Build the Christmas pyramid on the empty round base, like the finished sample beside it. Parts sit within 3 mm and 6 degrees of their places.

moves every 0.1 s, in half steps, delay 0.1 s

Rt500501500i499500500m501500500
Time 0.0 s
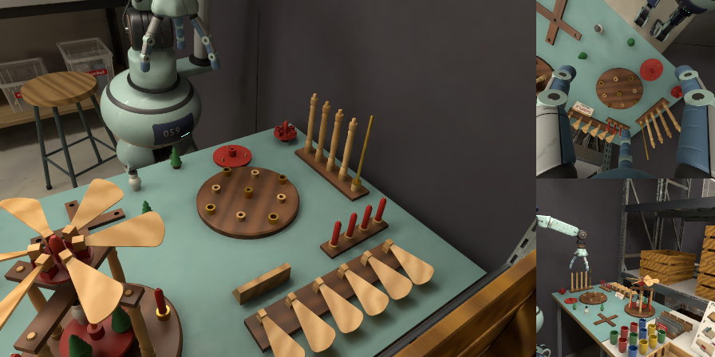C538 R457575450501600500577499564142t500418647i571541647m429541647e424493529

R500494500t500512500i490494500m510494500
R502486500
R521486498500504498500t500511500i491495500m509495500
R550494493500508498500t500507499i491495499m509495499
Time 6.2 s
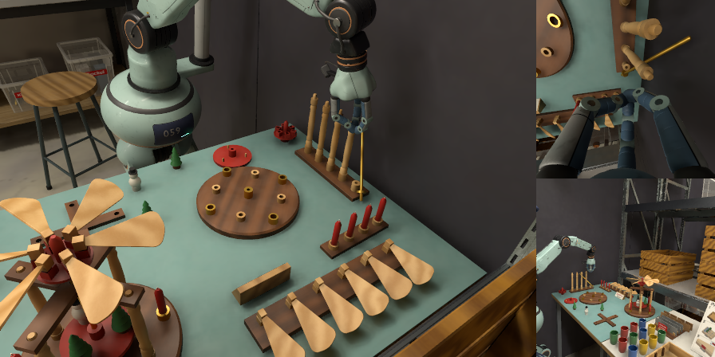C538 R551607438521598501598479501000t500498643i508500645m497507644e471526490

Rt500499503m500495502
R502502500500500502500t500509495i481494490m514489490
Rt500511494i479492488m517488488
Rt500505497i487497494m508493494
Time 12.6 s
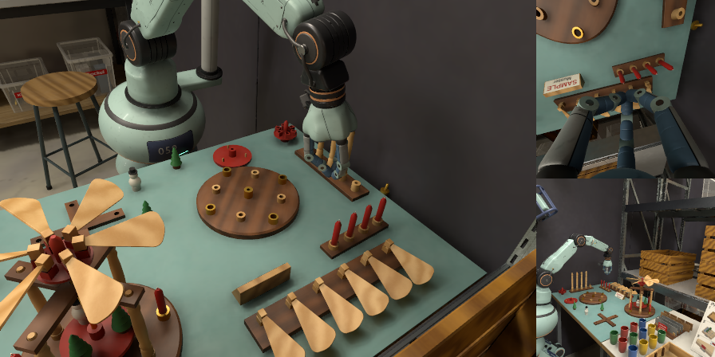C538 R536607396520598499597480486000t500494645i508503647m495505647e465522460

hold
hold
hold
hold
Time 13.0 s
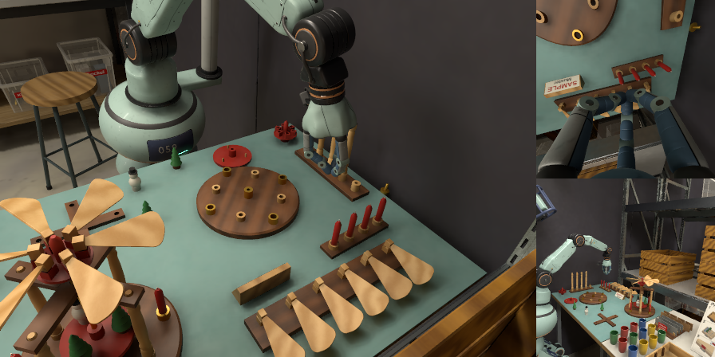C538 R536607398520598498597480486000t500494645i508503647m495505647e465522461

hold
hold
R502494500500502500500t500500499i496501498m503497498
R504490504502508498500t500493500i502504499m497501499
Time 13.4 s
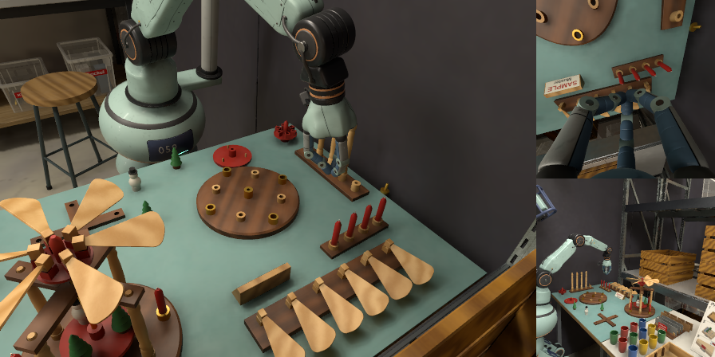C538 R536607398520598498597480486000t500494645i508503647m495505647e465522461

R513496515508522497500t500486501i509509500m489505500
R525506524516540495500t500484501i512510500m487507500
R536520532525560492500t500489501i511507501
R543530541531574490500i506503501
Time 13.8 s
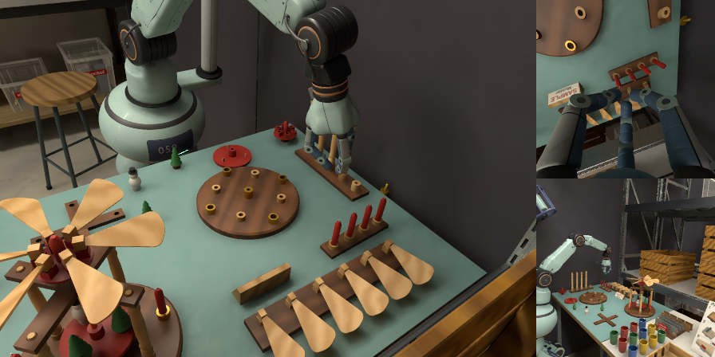C538 R539606401522597501593479469017t500482646i514510647m488509646e466522461

R547534547537582492500t500499500i502500500m497501500
R549536547538582494500t500501500i500499500m499500500
R551538547540582495500
R549538547542582497500i499499500m500499500
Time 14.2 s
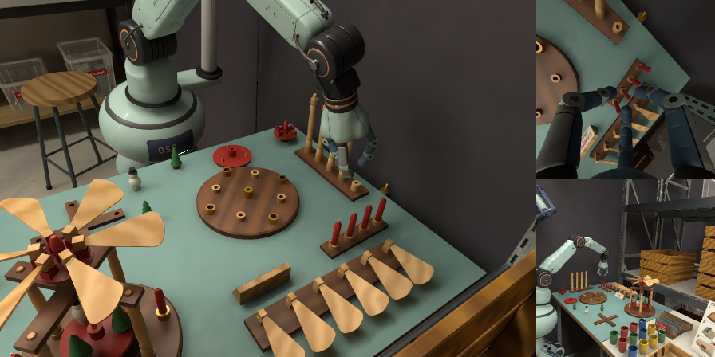C538 R549613411531595510558490419029t500477646i520512647m481512647e470525461

R549538547546582501500
R551538549548582503500i499499500
R551538547550580503500t500501501i499499500
R549538547552576505500
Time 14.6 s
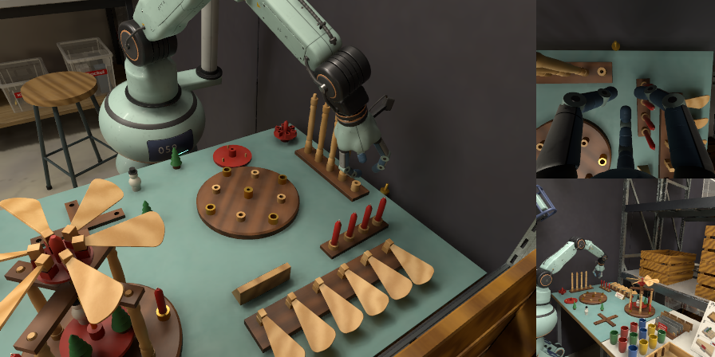C538 R560621422540590520500521402028t500478646i519512647m481511646e475530461

R545534543550570507500
R541532541546564509500
R536530534540552509500
R530526528532542506500
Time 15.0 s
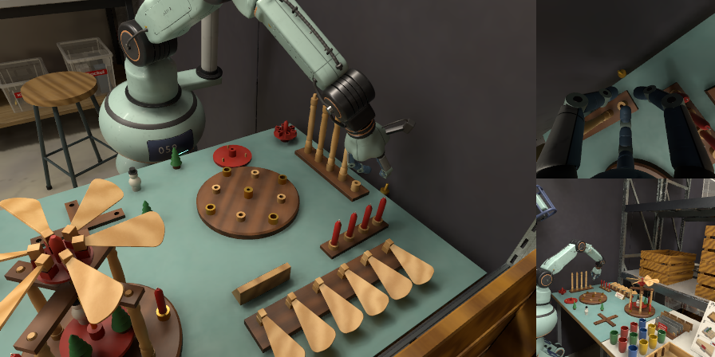C538 R570629431548583529451552430026t500479647i518511647m481511646e480535460

R521520519526530506500
R515518515518522503500
R509518509510512501500
R504516504504504500500
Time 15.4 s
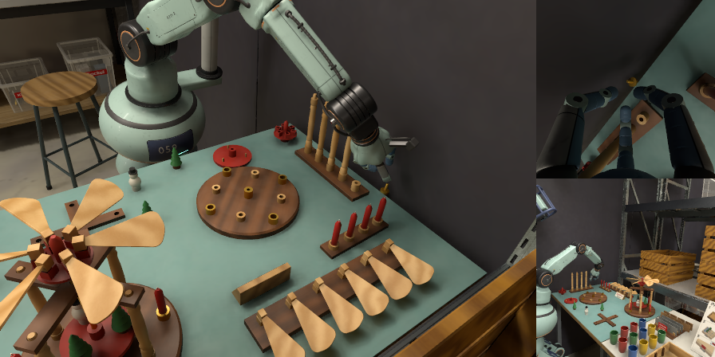C538 R576634436551579532434561455026t500479647i518511647m481511646e483539460

R500510500
R500506500
R500504500
hold
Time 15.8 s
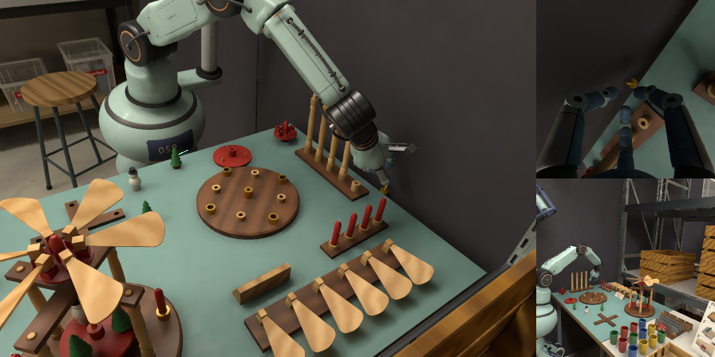C538 R576636437552579533434562458026t500479647i518511647m481511646e483541460

hold
hold
Rt500511498
Rt500518492
Rt500520489
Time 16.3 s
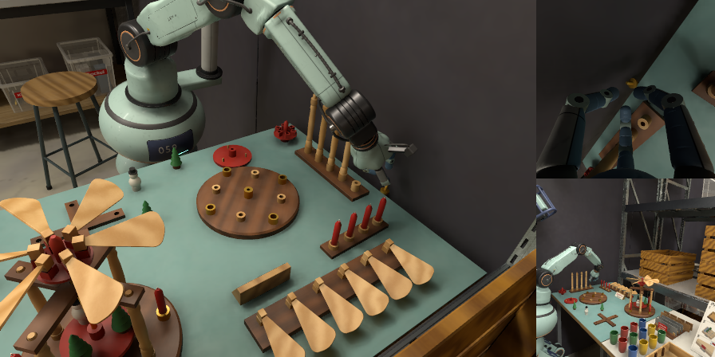C538 R576636437552579533434562458023t500484646i518511647m481511646e483541460

Rt500519487
Rt500517485
Rt500515485
Rt500513487
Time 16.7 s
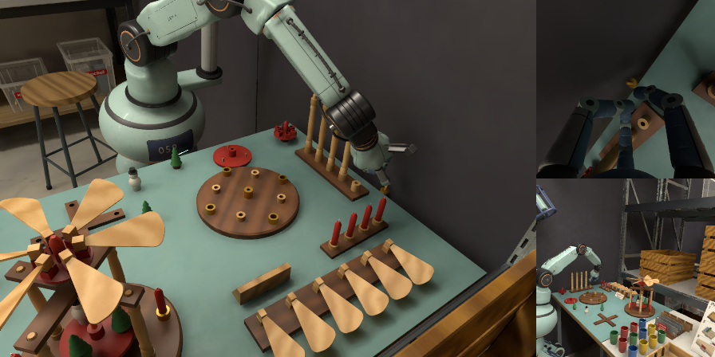C538 R576636437552579533434562457018t500508630i518511647m481511646e483541460

Rt500511490
Rt500510487
Rt500510488
Rt500506492
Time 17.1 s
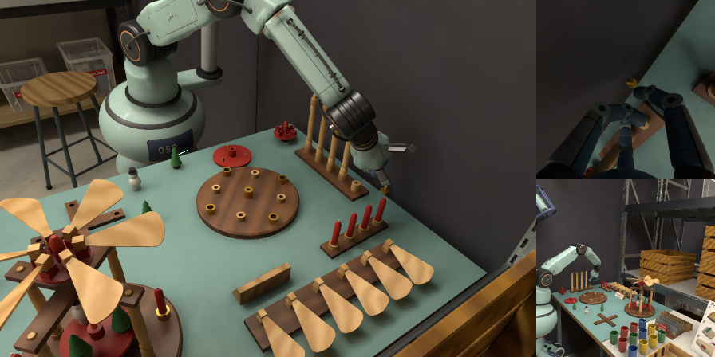C538 R576636437552579533434562457027t500522615i518511647m481511646e483541460

Rt500503494
hold
R504506502t500500497
R508512506t500500497
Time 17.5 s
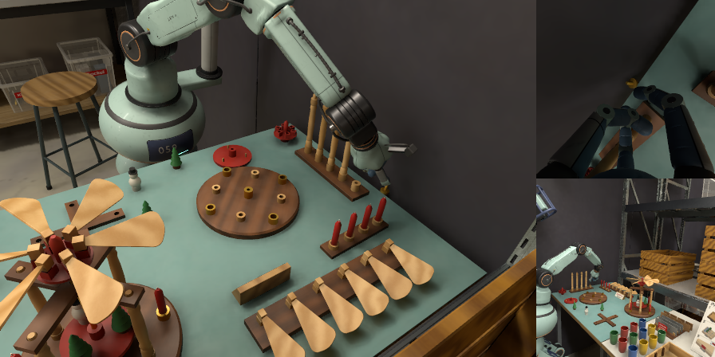C538 R576636437552579533434562457030t500527607i518511647m481511646e483541460

R515524511t500500497
R519532513500502500500t500500496
R521534513t500500496
R521532513t500500496
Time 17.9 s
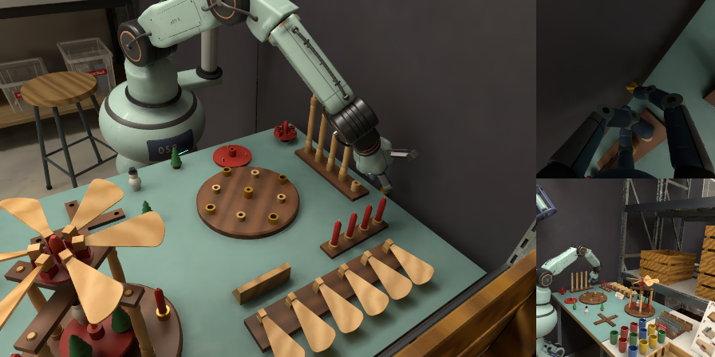C538 R580642439552579533433561458030t500527603i518511647m481511646e486544460

R517526511
R511520509t500501499
R508510505
R504506502t500501501
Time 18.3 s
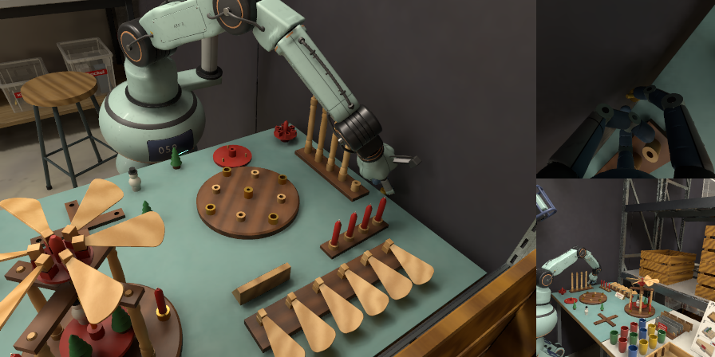C538 R583647441552579533433561458031t500527600i518511647m481511646e489549460

Rt500500502
Rt500500502
Rt500500502
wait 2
R502506502
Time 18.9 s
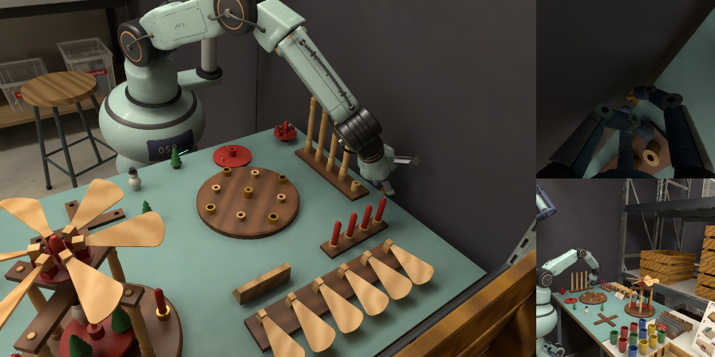C538 R583648442552579533433561458031t500528602i518511647m481511646e489549460

R506512504
R506514504
R504512502
R502508502
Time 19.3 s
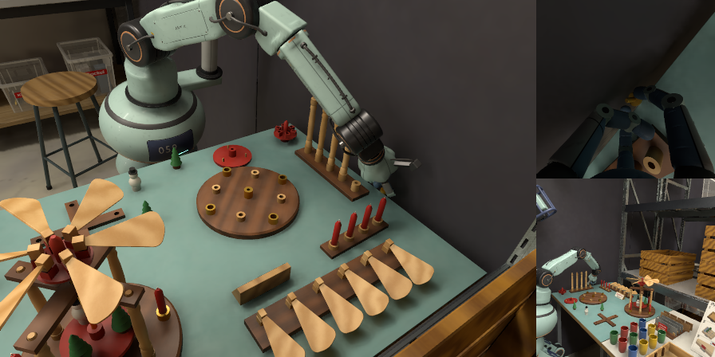C538 R584650442552579533433561458031t500528602i518511647m481511646e490551460

R502504502
hold
hold
hold
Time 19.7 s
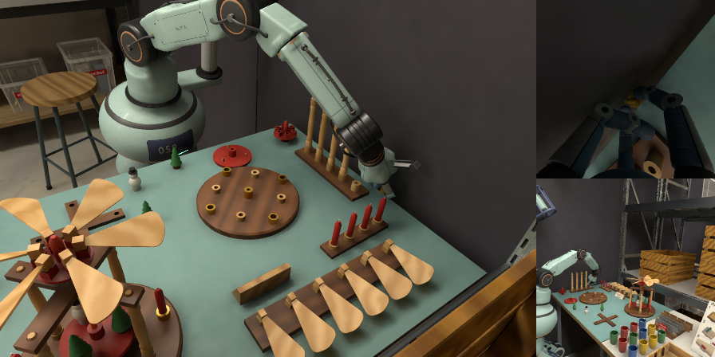C538 R584651443552579533433561458031t500528602i518511647m481511646e491552460

Ri495497501m505497501
hold
Ri495497501m505497501
Ri494496500m505497501
Ri493496499m506497500
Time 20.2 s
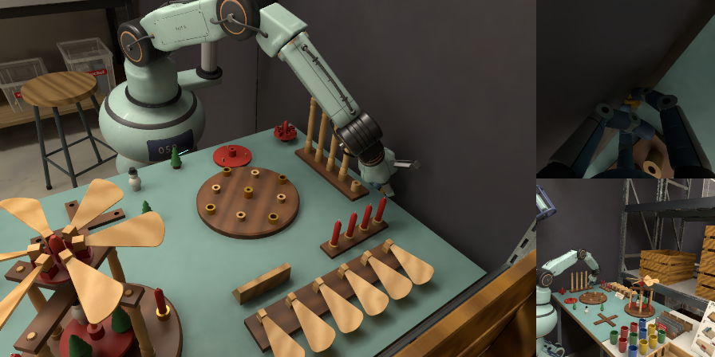C538 R584651443552579533433561458025t500528602i514509648m485508648e491552460

Ri494496498m507496499
hold
Ri494496497m509495496
Ri491495496m511494495
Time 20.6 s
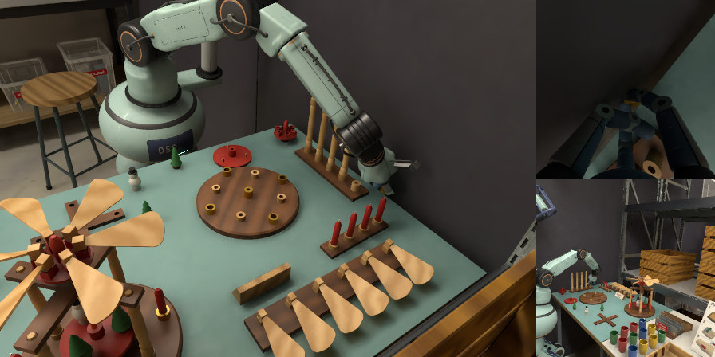C538 R584651443552579533433561458018t500528603i510506648m489506649e491552460

Ri490495495m511493494
R502500500t500500497i489495495m511494494
Ri488495494m512494494
Ri487496493
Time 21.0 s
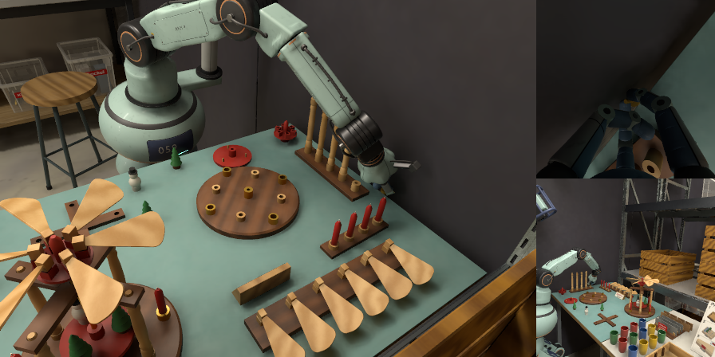C538 R584651442552579532433561458017t500528602i510504648m490505648e491552460

R500494500502500498500
R500488500502500496500
R498480500504500494500
R496474498505500492500
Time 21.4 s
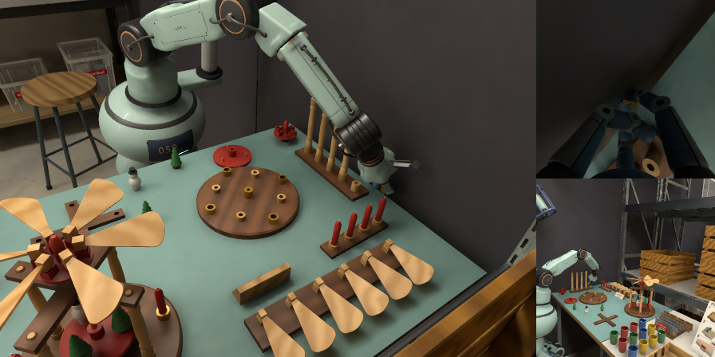C538 R584650442553578533434562459016t500528600i509504647m490504648e490551460

R496470498507500490500
R498464498507500488500
R498460500506500492500
R498456500502500496500
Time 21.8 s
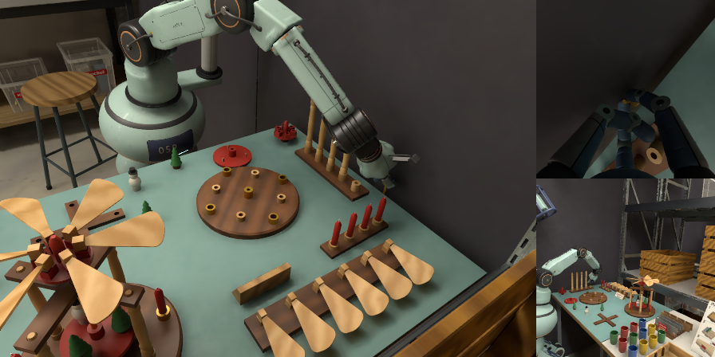C538 R584643442558573536438569461015t500528600i509503647m490503648e488548459

R498444500500500498500
R498432500
R500426500
R500424500
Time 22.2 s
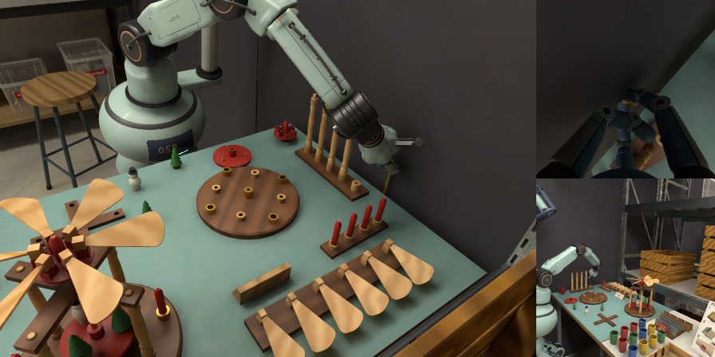C538 R583631442560571537440570462015t500528600i509503647m490502648e485541461

R498422500
R498420498
R500422500
R500424500
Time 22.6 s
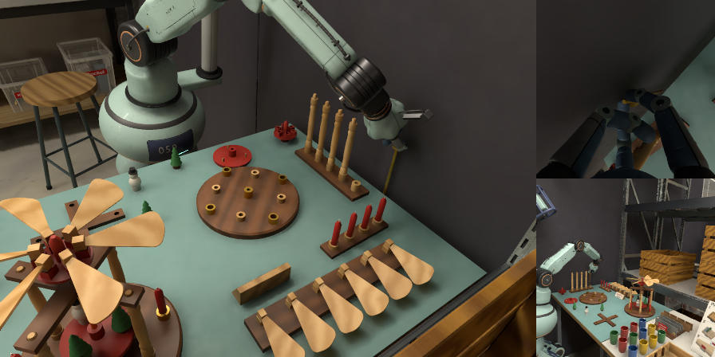C538 R583614442560571537440570462015t500528600i509503647m490502648e481533464

R500424500
R498428498
R494438494
R489452489
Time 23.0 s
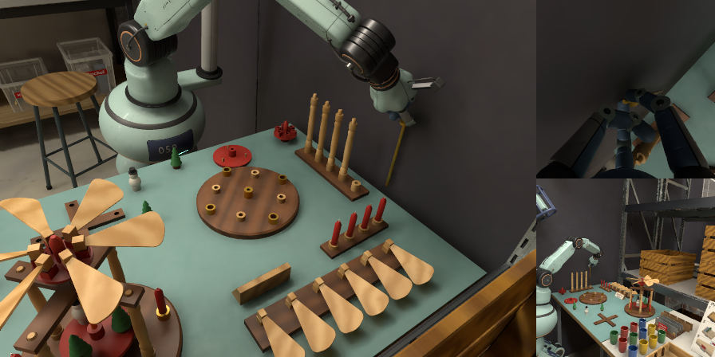C538 R583598442560571537440570462015t500528600i509503647m490502648e477528466

R479466481500500502500
R470478470
R461490459498500502500
R455496455498500504500
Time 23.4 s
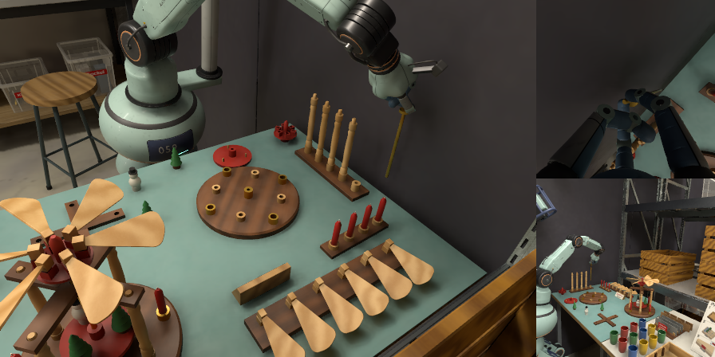C538 R579590437559572537439570462015t500528600i509503647m490502648e474525466

R455500457
R460500461500500502500
R468500470
R477500477498500502500
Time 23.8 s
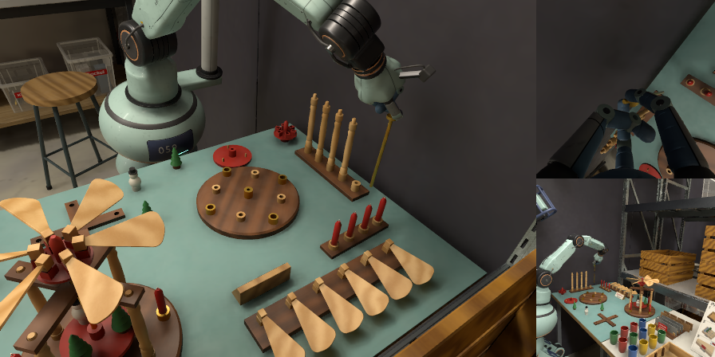C538 R569590428558573536438568461015t500528600i509503647m490502648e470524463

R487500487
R492500494500500502500
R496500496
hold
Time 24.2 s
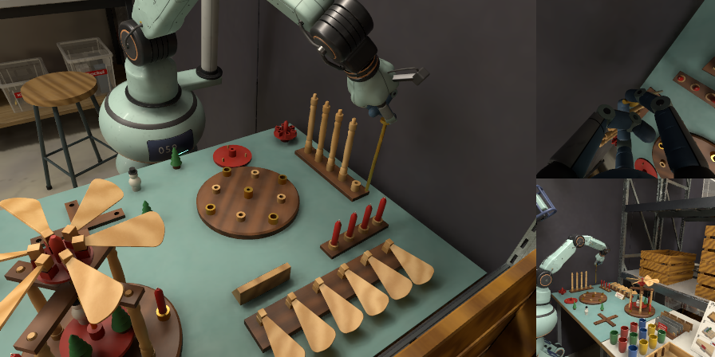C538 R566590425557574536437567461015t500528600i509503647m490502648e469524462

hold
hold
hold
hold
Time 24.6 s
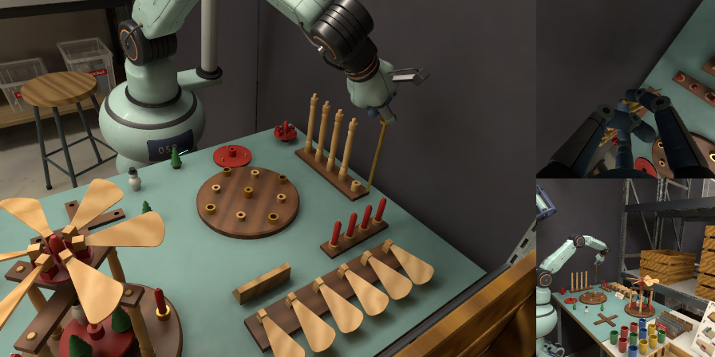C538 R566590425557574536437567461015t500528600i509503647m490502648e469524461

R494500498
R485500491500502500500
R471498482498504502500
R457498475498506502500
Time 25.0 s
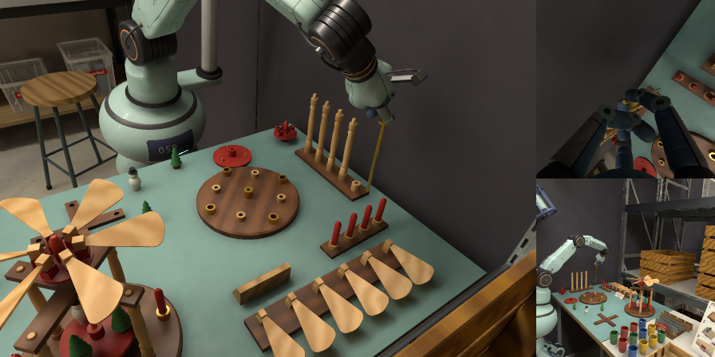C538 R564590424557574535437567461015t500528600i509503647m490502648e468524461

R442498464500510502500
R427500455500512504500
R415498448498514504500
R407498444498516504500
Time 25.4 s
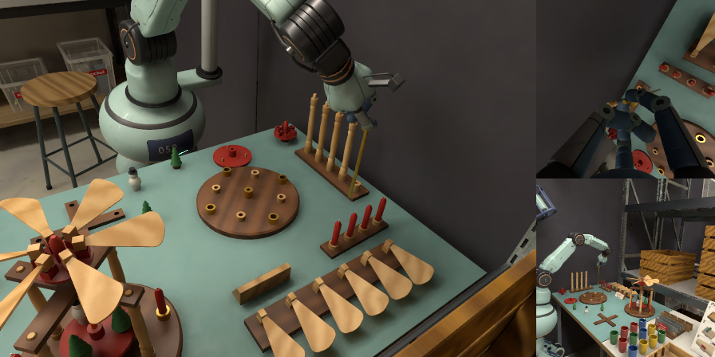C538 R552590416558575531433566465015t500528600i509503647m490502648e461519461

R404498442500516506500
R404500442500516506500
R402500442498516504500
R399500445498516504500
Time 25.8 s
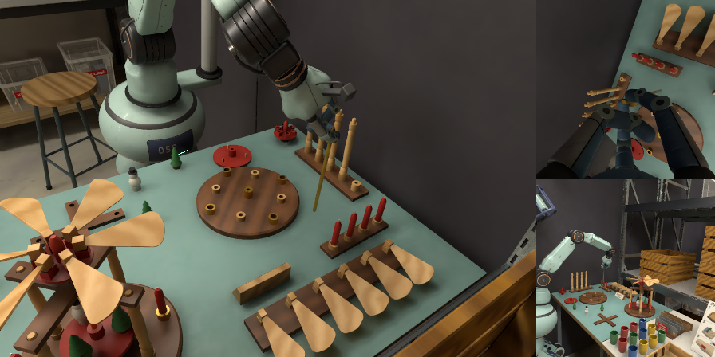C538 R532590403559577523427563473015t500528600i509503647m490502648e452515460

R397500453498518504500
R394500459500518504500
R390502467500516506500
R390504473500516506500
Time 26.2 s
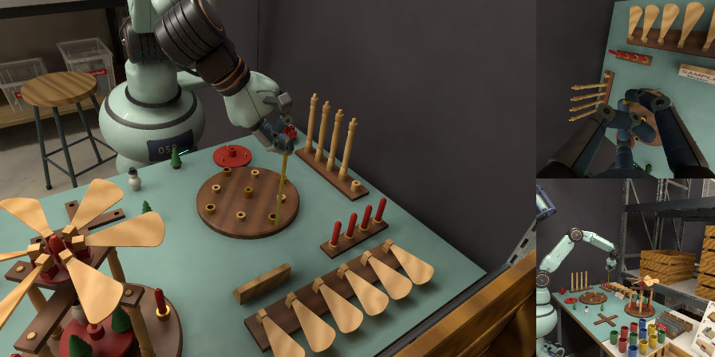C538 R509590392560579514423562482015t500528600i509503647m490502648e443511461

R391504483500516506500
R386504493499516508500
R390504501499516508500
R391504505499516508500
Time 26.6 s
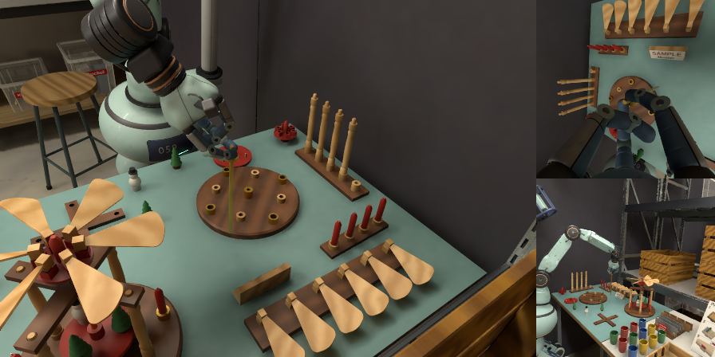C538 R485591388558581507419558492015t500528600i509503647m490502648e435507464

R395506507499514508500
R395506509500514506500
R395506509502514506500
R395504509501514508500
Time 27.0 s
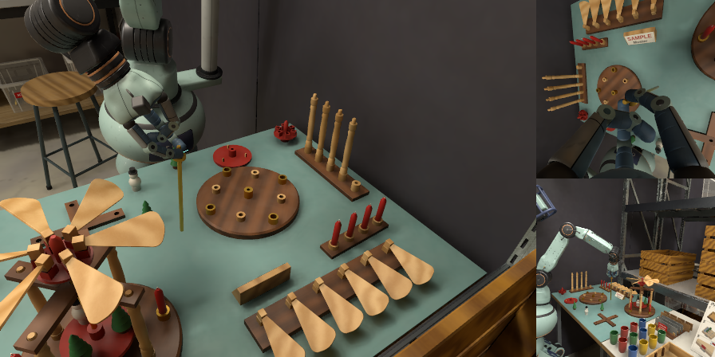C538 R461592389555584500416555501015t500528600i509503647m490502648e429504469

R399508510500514506500
R405510508500514506500
R421514507500510506500
R440518504500508504500
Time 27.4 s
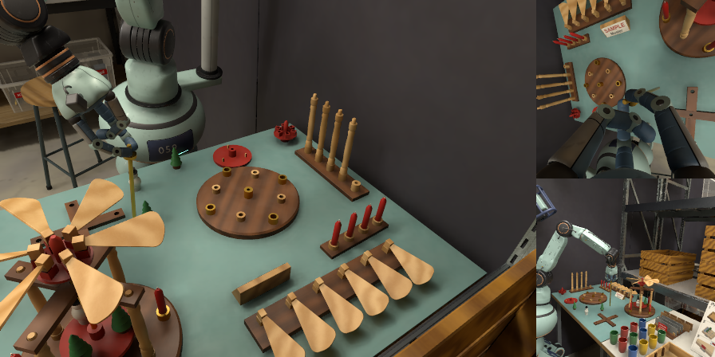C538 R439594391551586494415552510015t500528600i509503647m490501648e424502472

R460524503500506502500
R478528501
R492530499
R502532500
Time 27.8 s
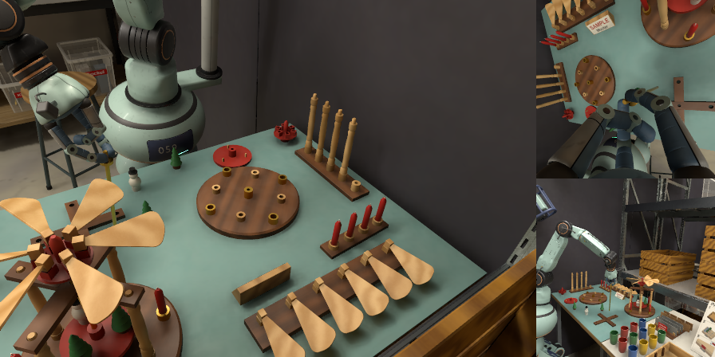C538 R429599392550586491415551514015t500528600i509503647m490501648e421503470

R514524499500500502500
R524512496
R541504493502500504500
R553502491501500508500
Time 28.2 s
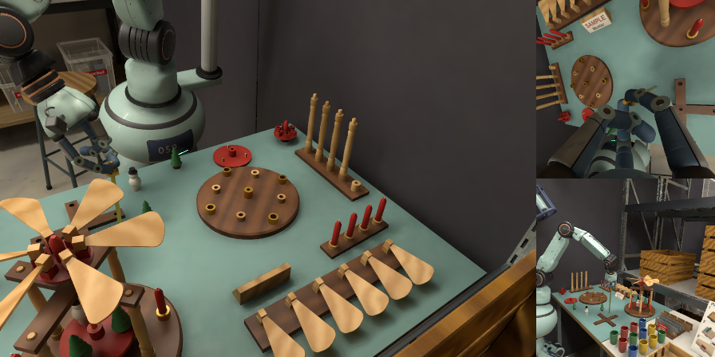C538 R432604391549587492414550514015t500528600i509503647m490501648e421504468

R561504490501500512500
R565506488501500514500
R565506488501502514500
R565510488501502516500
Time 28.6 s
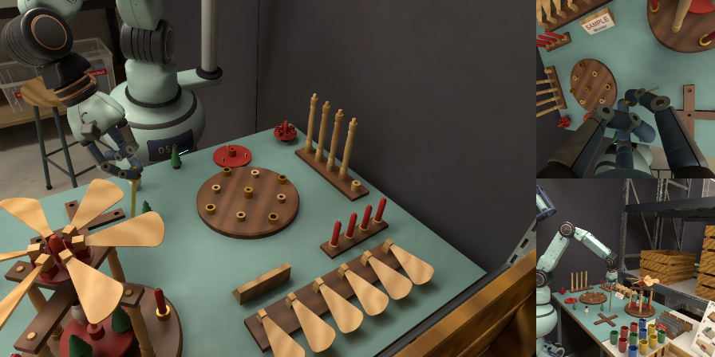C538 R444605389542591493411542515015t500528600i509503647m490501648e426504468

R565514488503500516500
R565516488503500516500
R563520490501500514500
R561522490501500514500
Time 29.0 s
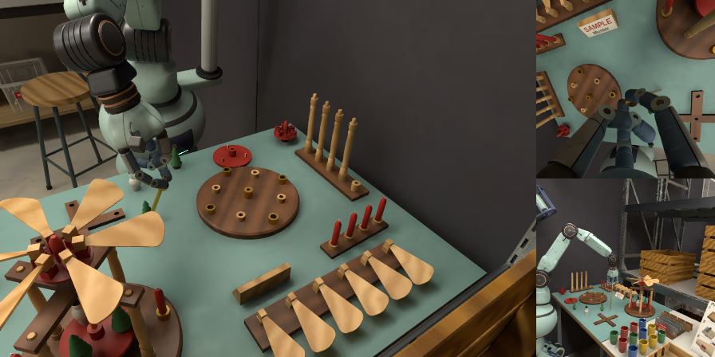C538 R458608387530595495406531516015t500528600i508503647m490501648e432506466

R561526490503500516500
R559530488501500516500
R557534490501500514500
R557536492501500514500
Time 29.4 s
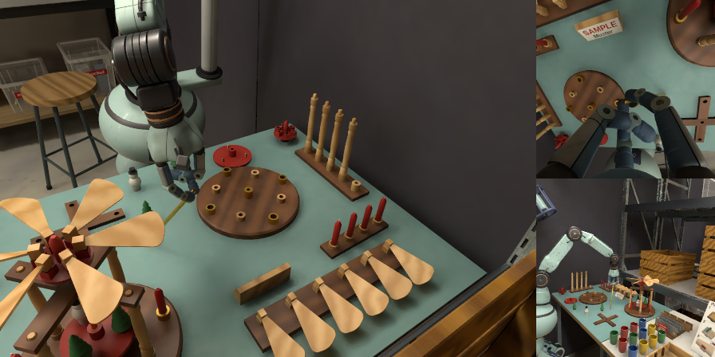C538 R471614384519598497403519516015t500528600i508503647m490501648e439510461

R555538491503500516500
R551540489503500516500
R547546489501500516500
R545550493501500516500
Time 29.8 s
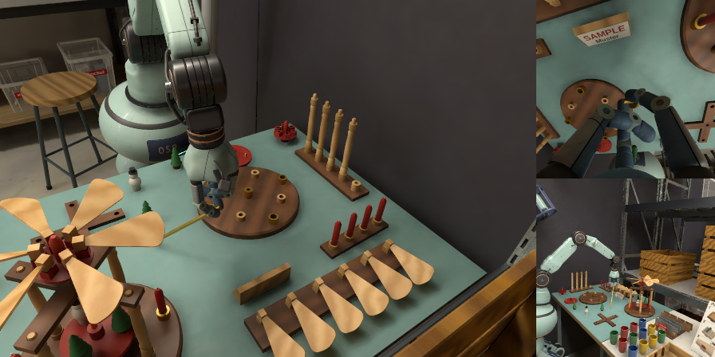C538 R483622383507600499402507516015t500528600i508503646m490501648e448518454

R538554494503502516500
R532556494503502518500
R526554494501500516500
R520550495501500514500
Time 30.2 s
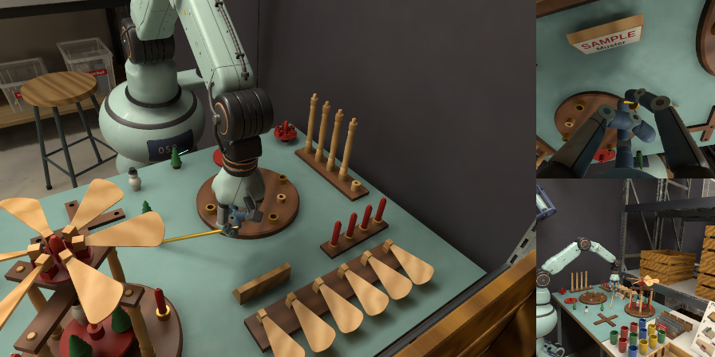C538 R491634381494600501402494517015t500528600i508503646m490501648e457530447

R514546497501500514500
R512540499501500512500
R510538499501500510500
R508536499501500510500
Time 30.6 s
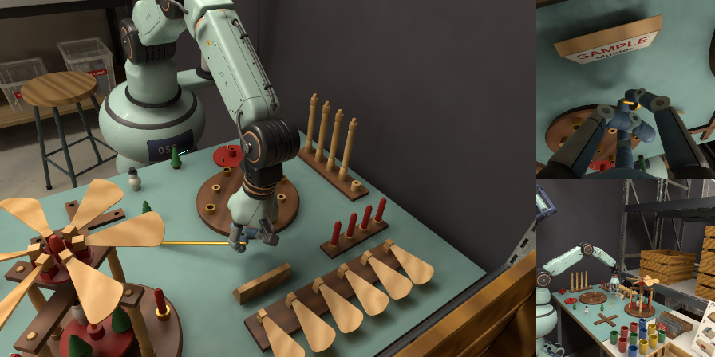C538 R494644381483599503403483517015t500528600i508503646m490501648e464540443

R506530498501500508500
R504522498500500506500
R502512500500500504500
R500506500
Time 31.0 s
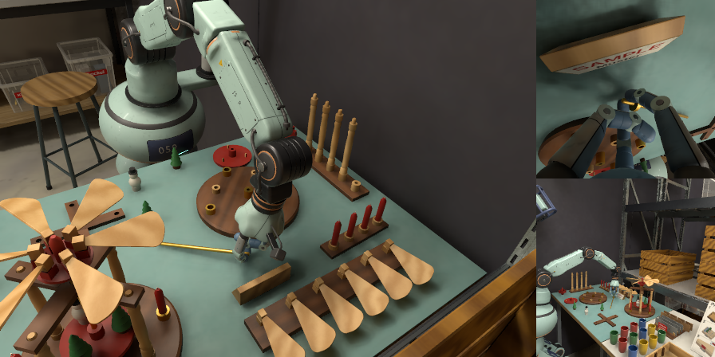C538 R496651380477597504404477517015t500528600i508503646m490501648e467547441

R500502500
hold
hold
hold
R500504500
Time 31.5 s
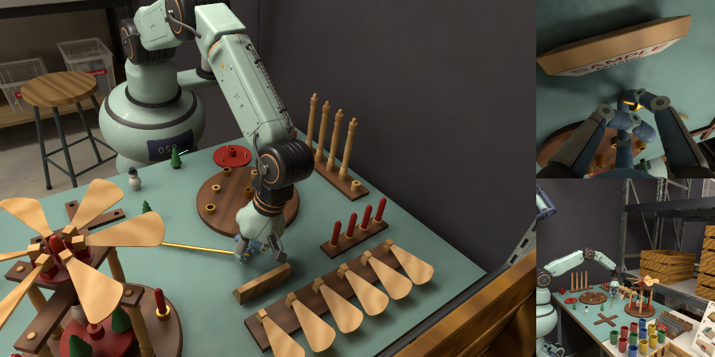C538 R496652380476597504404476517015t500528600i508503646m490501648e468548441

R500508500
R500508500
R500506500
hold
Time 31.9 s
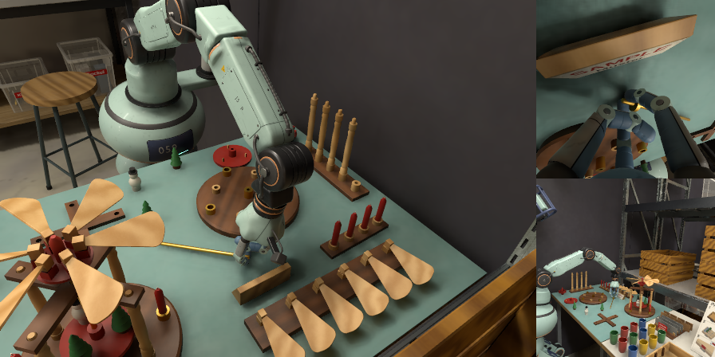C538 R496653380476597504404476517014t500528600i508503646m490501648e468549441

hold
Rt500499499i505503500m495503500
hold
Rt500499500i505503500m495503500
Rt500500501i505503500m495503500
